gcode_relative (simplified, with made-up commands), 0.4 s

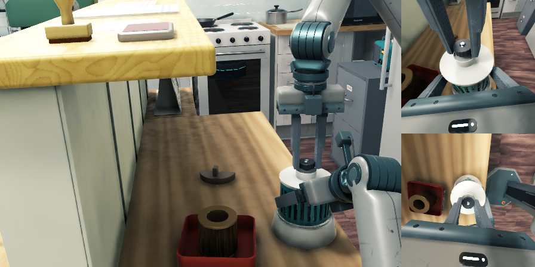R 488 -73 175, -1 0 -100, -100 5 1, 34. L 490 -78 86, 25 -77 -58, -95 -31 0, 106. Camera 694 722 562, 2 -93 -36, -100 -1 -5

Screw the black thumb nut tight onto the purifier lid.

T1 G91 G1 X0.0 Y-0.3 Z-0.1 A-0.1 B-0.2 C40.9 S49.5
T2 G91 G1 X0.1 Y0.1 Z-0.1 A0.0 B0.0 C0.0 S101.0
